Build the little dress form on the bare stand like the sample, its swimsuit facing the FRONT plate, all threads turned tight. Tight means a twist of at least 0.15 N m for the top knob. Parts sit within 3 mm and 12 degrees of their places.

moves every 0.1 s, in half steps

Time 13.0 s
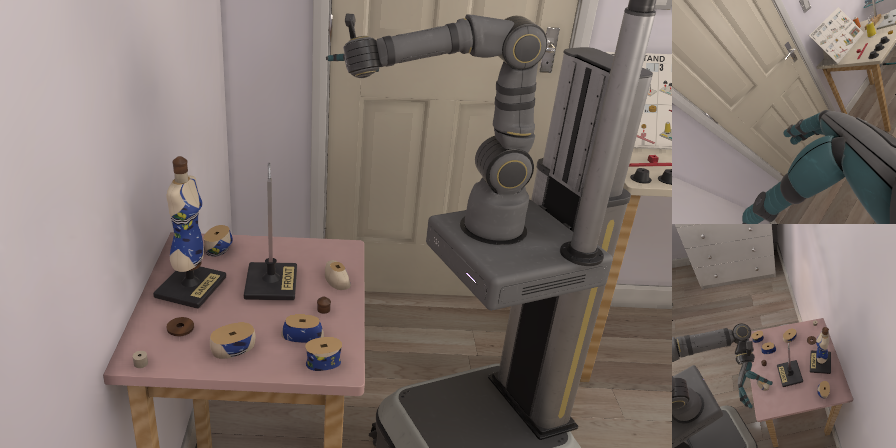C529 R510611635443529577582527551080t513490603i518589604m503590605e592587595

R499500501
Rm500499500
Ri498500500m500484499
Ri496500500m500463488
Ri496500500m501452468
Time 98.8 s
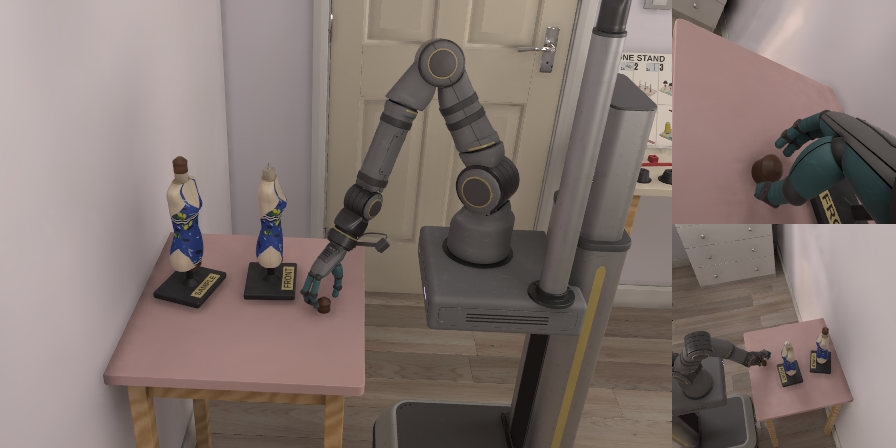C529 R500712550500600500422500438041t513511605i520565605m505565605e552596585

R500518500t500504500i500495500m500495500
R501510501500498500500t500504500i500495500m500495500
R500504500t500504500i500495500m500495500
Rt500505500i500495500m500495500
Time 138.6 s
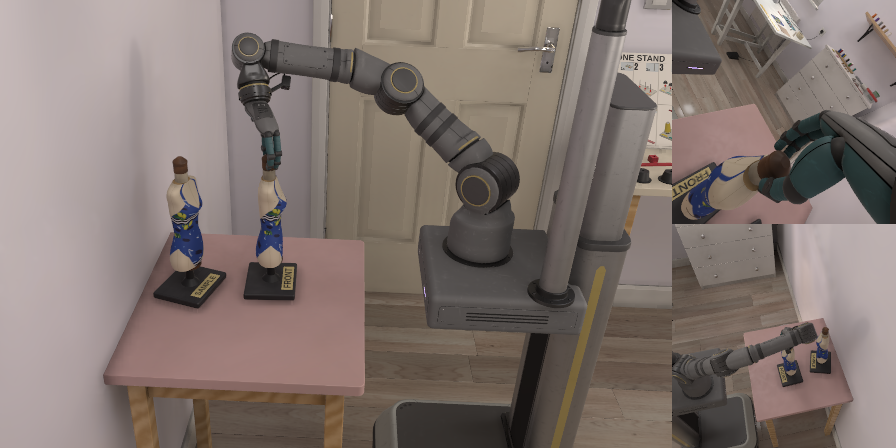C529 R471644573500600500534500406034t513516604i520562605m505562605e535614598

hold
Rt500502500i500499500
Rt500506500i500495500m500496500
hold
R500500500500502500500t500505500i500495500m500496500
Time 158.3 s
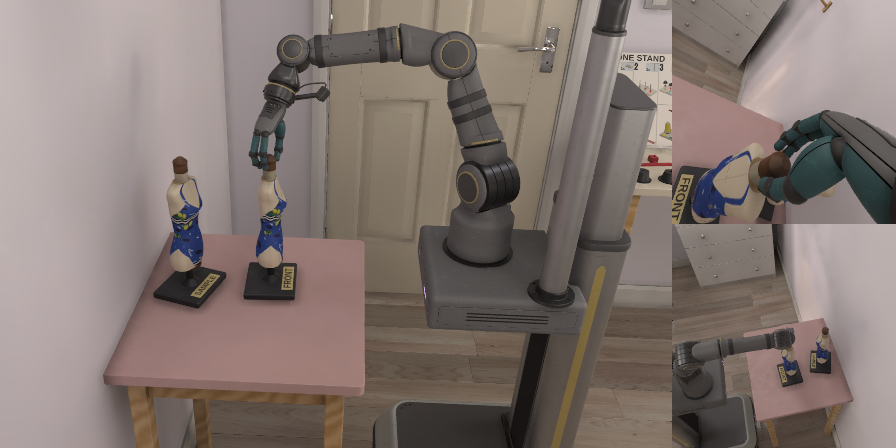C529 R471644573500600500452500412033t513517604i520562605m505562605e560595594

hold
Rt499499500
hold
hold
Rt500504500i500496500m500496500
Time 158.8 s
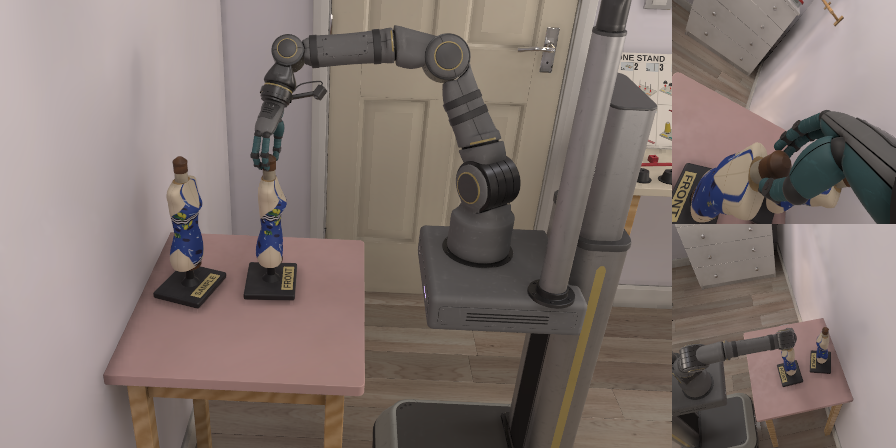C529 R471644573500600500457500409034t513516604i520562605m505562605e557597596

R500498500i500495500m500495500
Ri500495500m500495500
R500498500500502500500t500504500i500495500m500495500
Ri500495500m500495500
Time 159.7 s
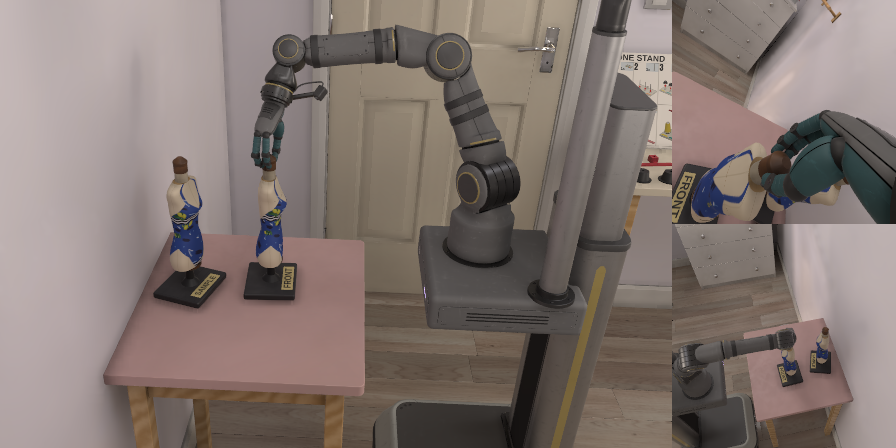C529 R471644573500600500453500412020t513522604i520554605m505555605e558596595

R499502501500574500500i498490497
R499502501500590500500
R499502501500600500500
R499502501500604500500
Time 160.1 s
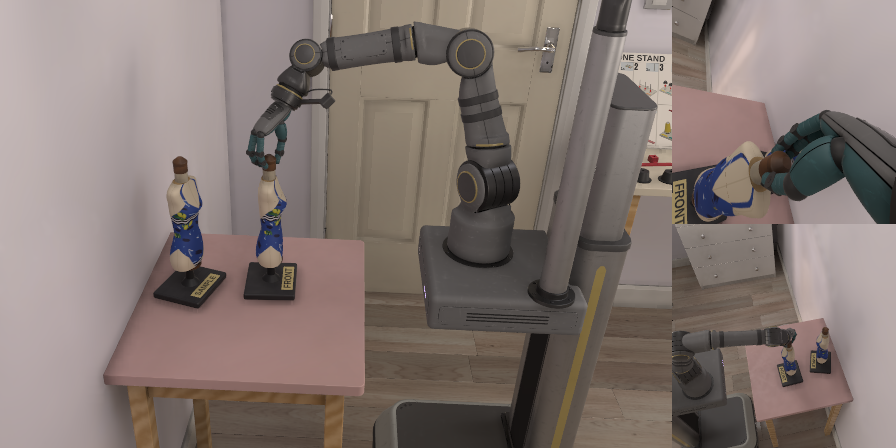C529 R471644572500600500419500441020t513522604i519553605m505555605e567589584

R500502503500606500500t502524491i499489496m500488495
R500502503500606500500t502527489i499487495m500487494
R500502503500606500500t502529488i498486495m500485494
R501502501500604500500t502530487i497485495m500484493
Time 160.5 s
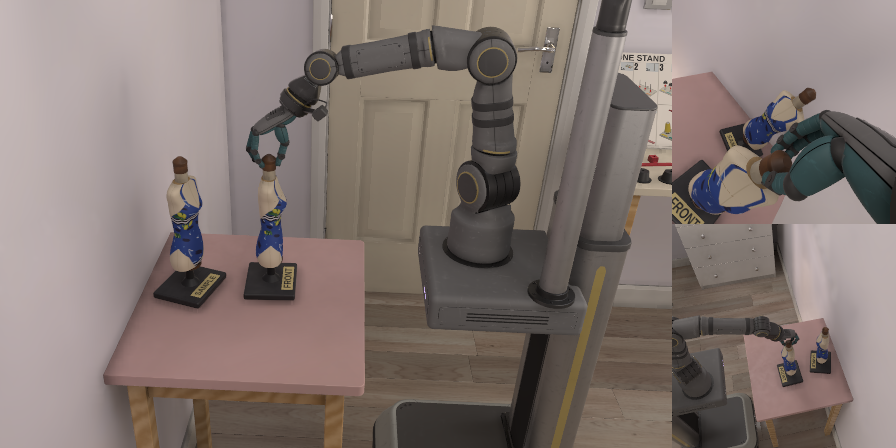C529 R470644572500600500400500497019t513523604i521553605m505555605e574587571

R501504501501598499500t503530487
R501502501501592499500i498485494e477502534
R500502503501588499500
R499500504501584501500
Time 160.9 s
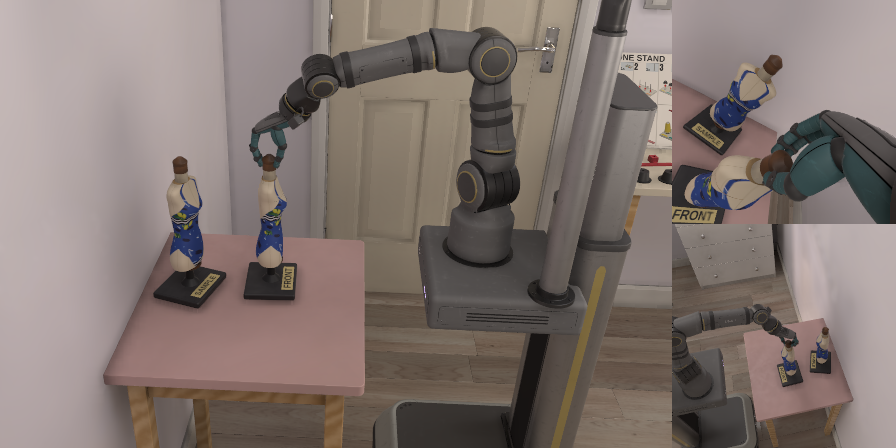C529 R471644572501600500413501548019t512523604i521553605m506556605e572587573

R499502504501584501500
R500502503500584500500
R500502503501586499500
R500502503501580499500
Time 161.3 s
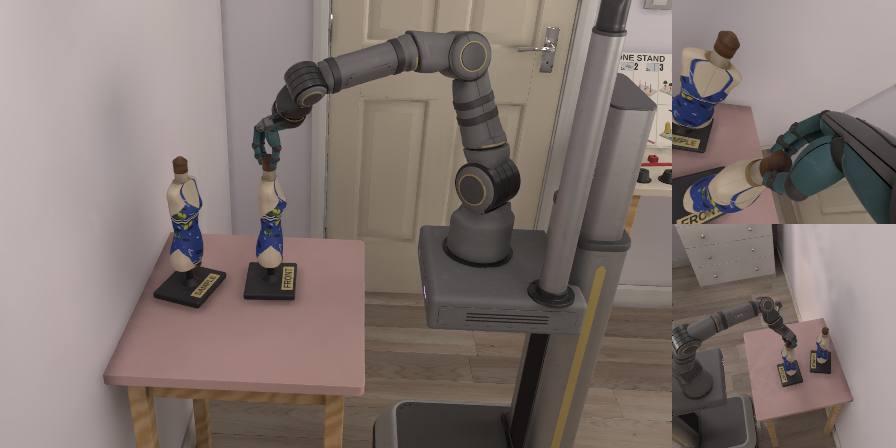C529 R470644573499600499444500583019t512523604i521553605m507556605e561591581

R501502501501558499500
hold
hold
Rt506530487i497486495m498482492
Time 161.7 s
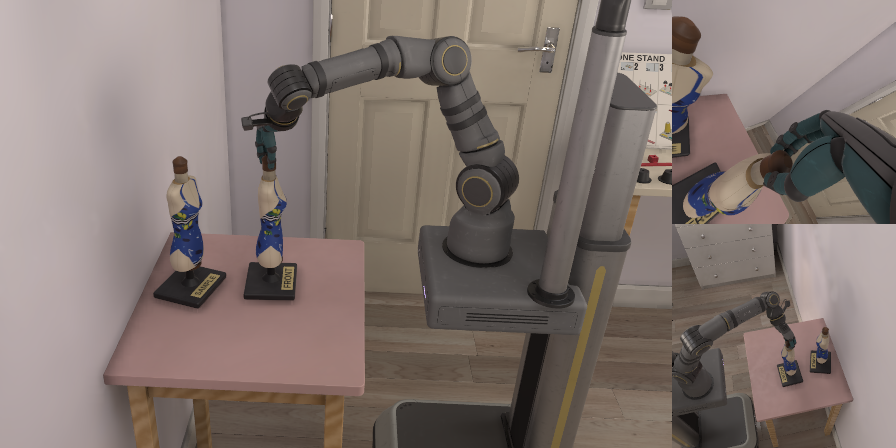C529 R470644573499600500466499594019t511523604i521553605m507556605e553594581

R501502501499502499500
hold
hold
hold
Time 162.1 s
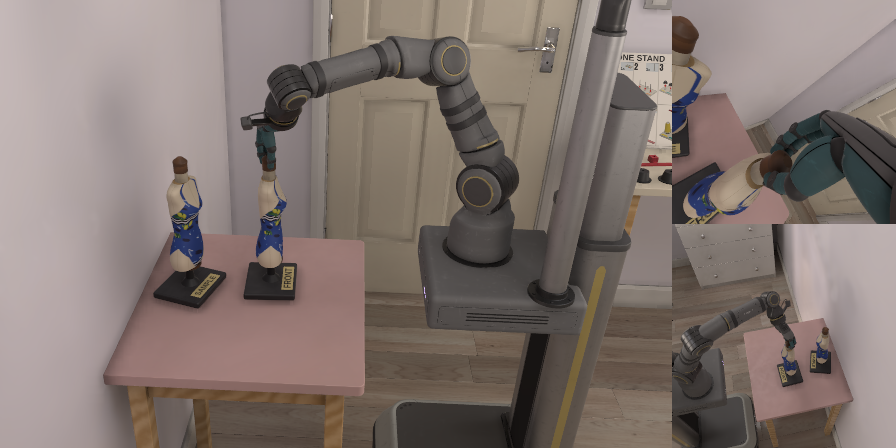C529 R470644573499600500467500594019t512523604i521553605m507556605e553594581

R501502501500510497500
R501502501500522497500
R501502501499540499500t507530487
R503502503499552499500e448530498
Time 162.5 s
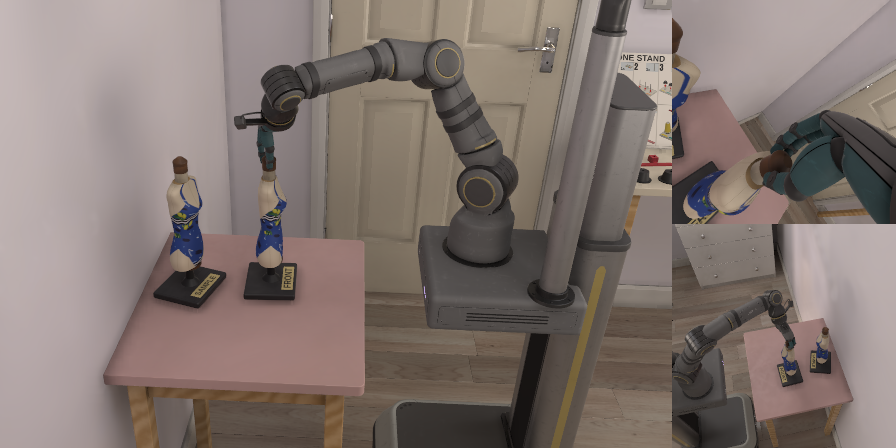C529 R470644573499600500480500598019t512523604i521553605m507556605e550595581

R501502501499554499500
R500502503500546497500
R501502501499530499500
hold
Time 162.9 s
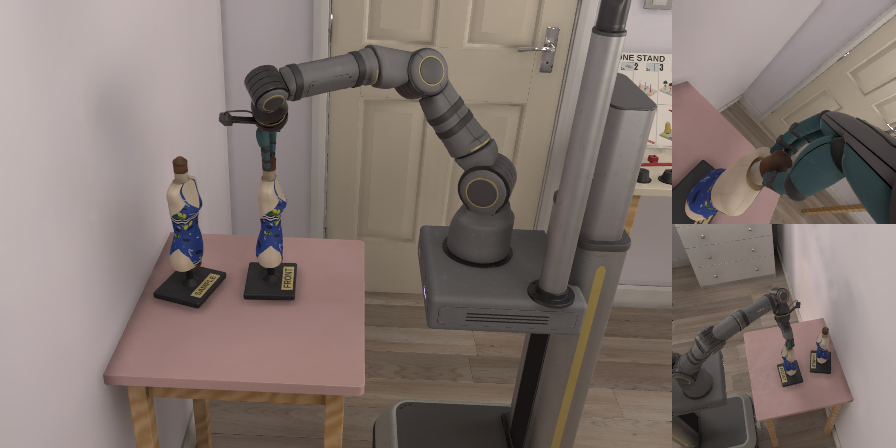C529 R470645573500600500504500600019t512523604i521553605m507556605e543600580

hold
R501502501
hold
hold
R501500501500500500500
Rt508530486
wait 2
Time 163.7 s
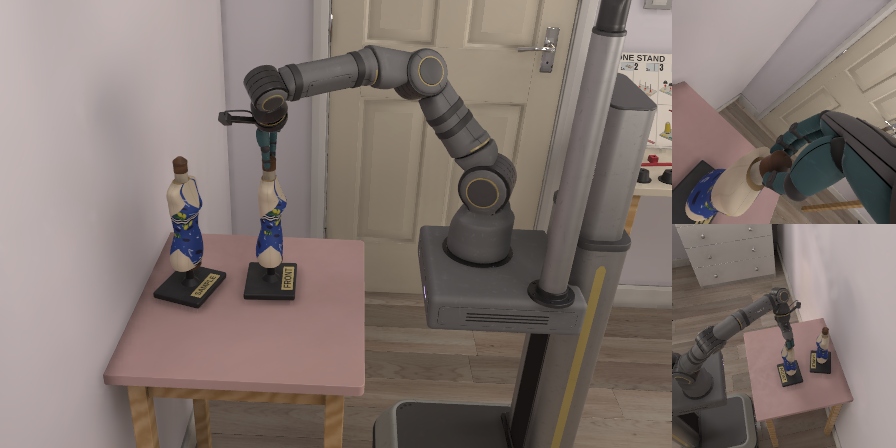C529 R470644573499600500505500600019t512523604i521553605m507556605e543600580

R501500501500500500500
hold
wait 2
R501500501499502499500t506522492i497490496m498487495
Rt502507498i499497499m499496499
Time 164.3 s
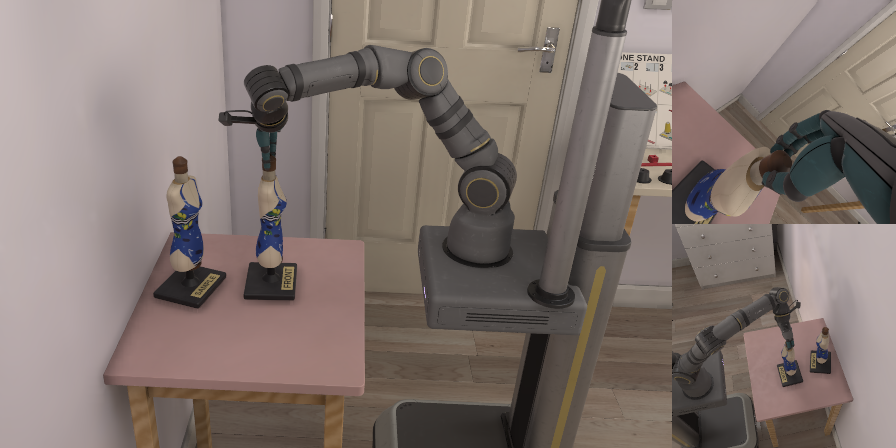C529 R470644573499600501504499600019t513523604i521553605m506556605e543600580

Rt500499500i500501500m500501500
R501500501499500499500t500499500
R503498500499496499500t500499500i500502500m501502500
R503498500499494499500t500499500i500502500m500502500
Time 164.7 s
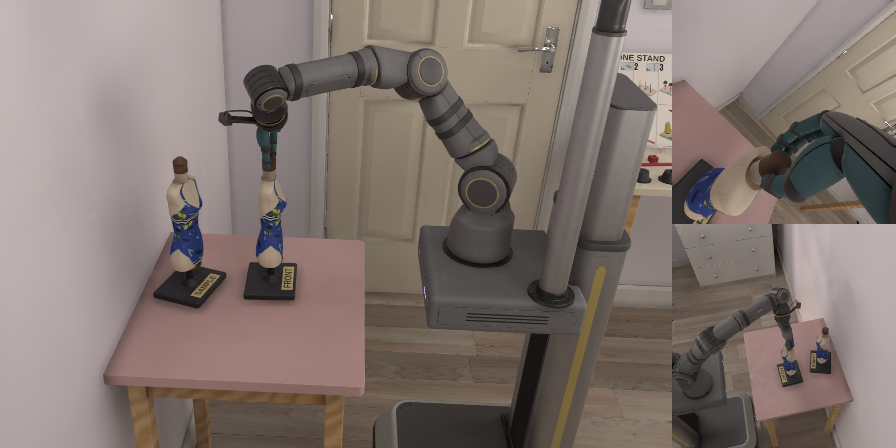C529 R470645573500600500504500600024t513520604i521555605m507558605e543600580

Rt500495500i500507500m500506500
Rt500493500i499509500m499506500
Rt500495500m499504500
Rt500498500i499503500
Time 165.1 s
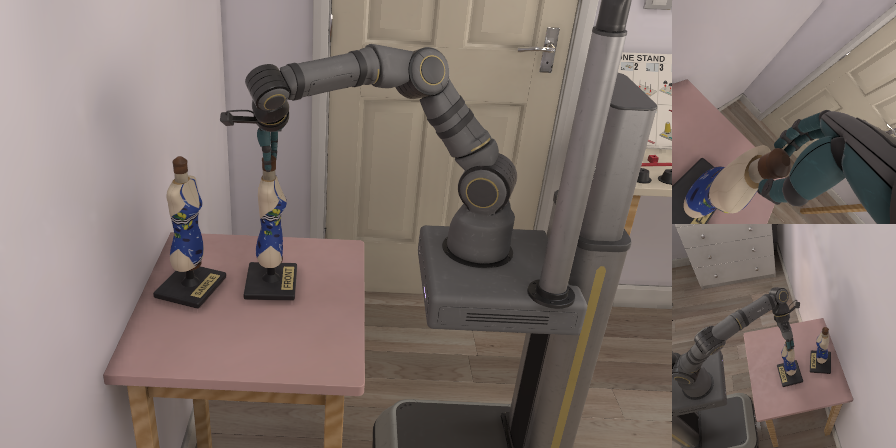C529 R471644573501600500502500600037t512515604i520564605m506564606e543600580

hold
hold
R501478501t500495500i500505500m500506499
R504454501t500489500i500511500m500511499
R513428502t500484500i500516500m500516500
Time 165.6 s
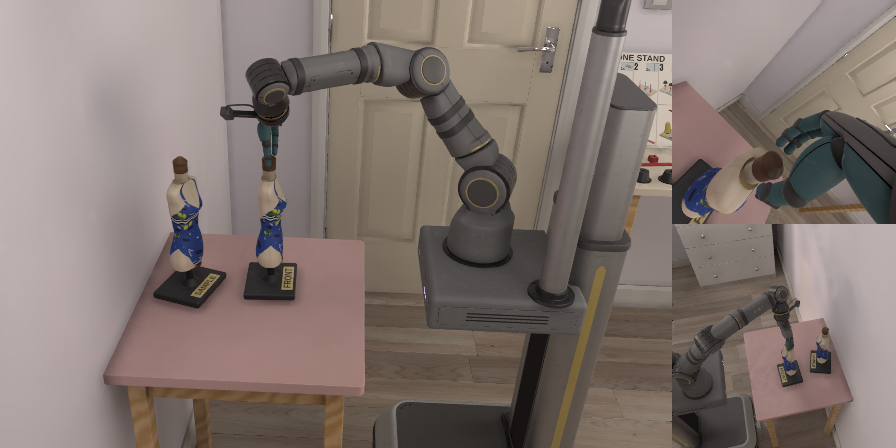C529 R471640573501600500502500600050t512508604i520571605m506571605e544599580

R524416502
R544412502
R561420502
R579436501
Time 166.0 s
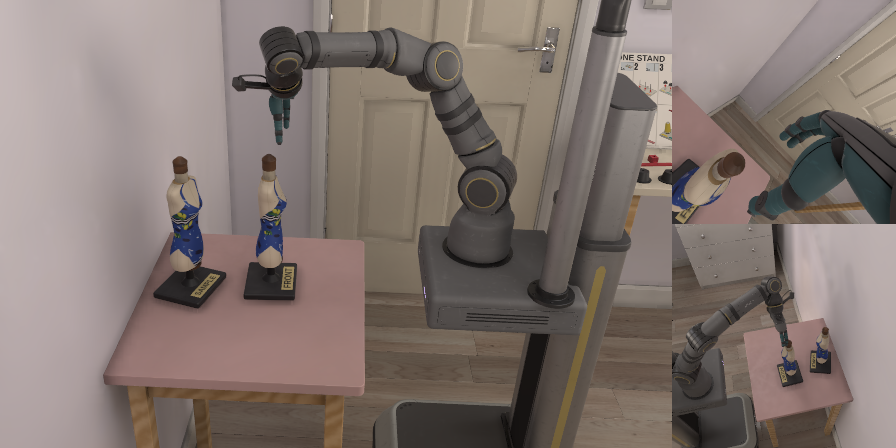C529 R478627573501600500502500600069t512498604i520580605m506581605e549596578

R588452501
R583472499500500500500
R572484499
R545494500
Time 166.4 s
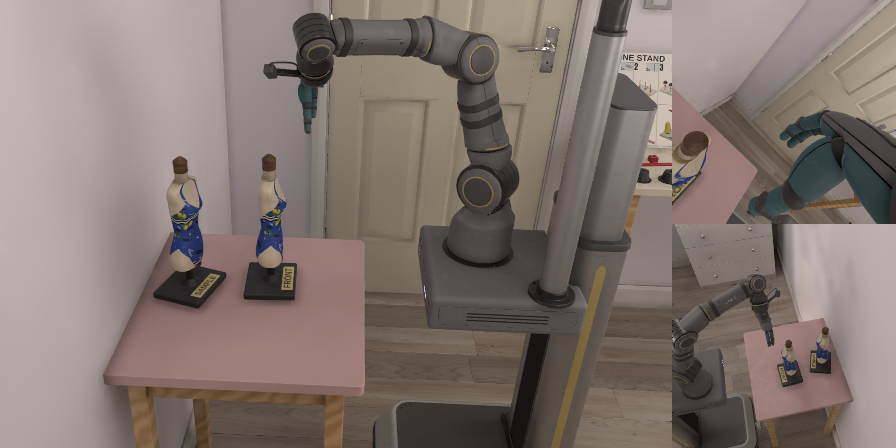C529 R491622573500600500502500600070t512498604i520580605m506581605e564589574

hold
hold
hold
hold
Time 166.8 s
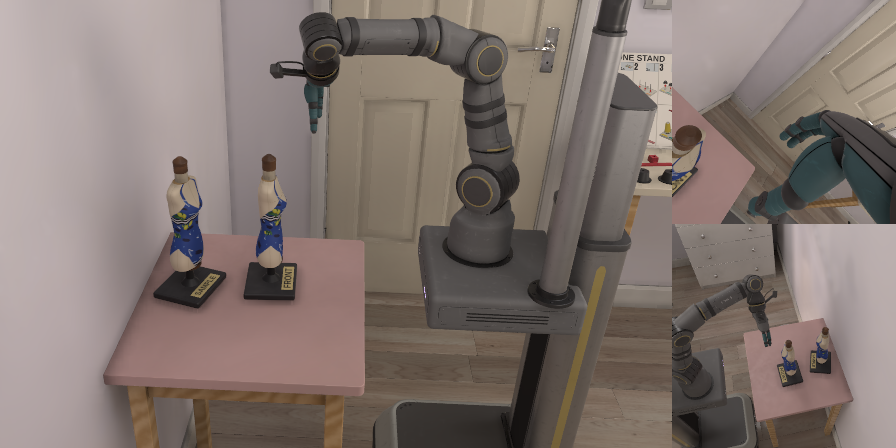C529 R493622573500600500502500600070t512498604i520580605m506581605e568588572

hold
hold
hold
hold
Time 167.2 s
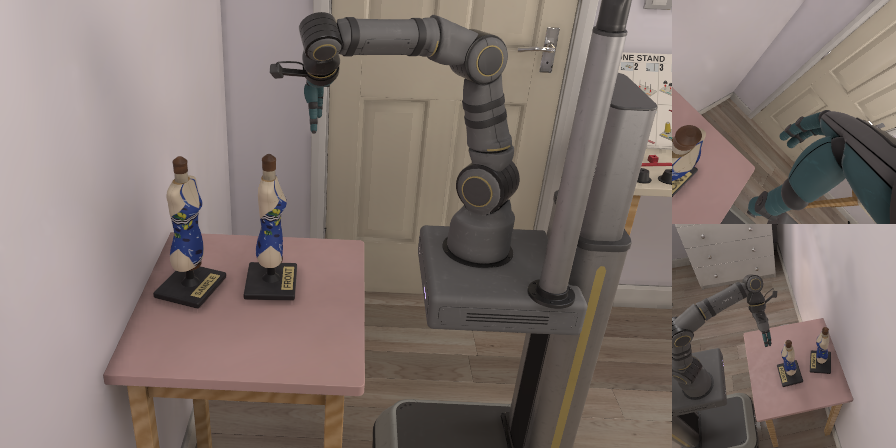C529 R493622573500600500502500600070t512498604i520580605m506581605e568588573

hold
hold
hold
hold
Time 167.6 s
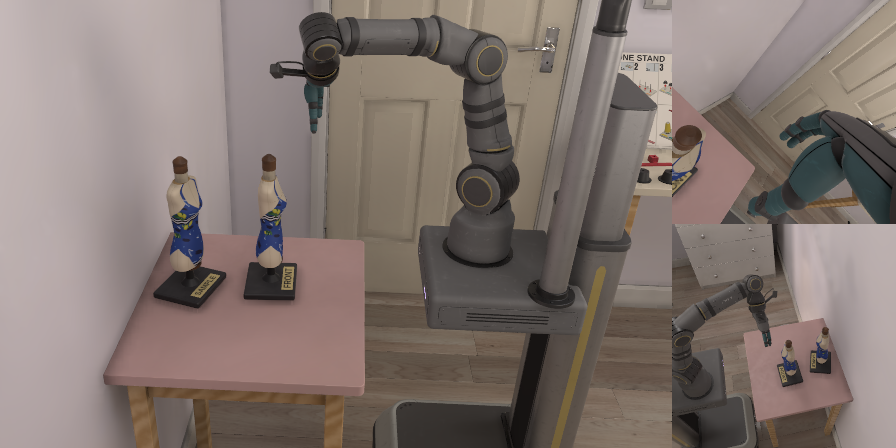C529 R493622573500600500502500600070t512498604i520580605m506581605e568588573

done
